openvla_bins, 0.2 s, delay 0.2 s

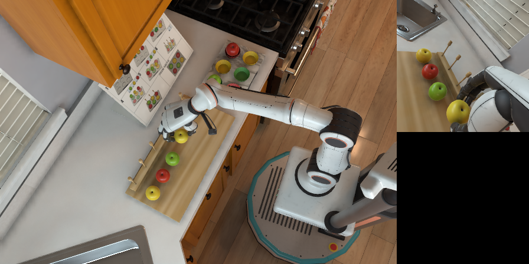R -69 9 1448, 7 36 93, -98 17 1, 47, tips 21 32 176, 34 101 178, 9 100 177, -14 59 81, -31 59 74. Base. Camera 1460, -8 -35 -93

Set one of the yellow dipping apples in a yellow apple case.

144 97 138 128 127 126 62 128 128 128 128 128 128 128 128 128 128 128 128 128 128 128 128 128 128
